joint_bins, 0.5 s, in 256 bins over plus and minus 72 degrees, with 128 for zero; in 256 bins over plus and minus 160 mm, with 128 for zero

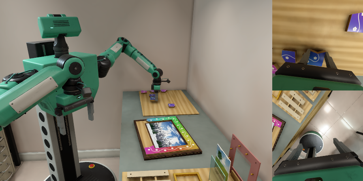R joints 85 49 -58 123 -77 115 -104, 448 -224 293, 0 -1 -100, 0 -100 1, 110. L joints 56 117 -90 111 94 -56 24, 239 674 34, -1 0 -100, 52 -86 0, 50. Torso joints 558. Base. Camera 981 -581 638, -57 75 -35, 80 60 -1

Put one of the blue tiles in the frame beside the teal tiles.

128 128 128 128 128 128 128 255 129 129 138 145 123 118 126 93 128 128 128 128
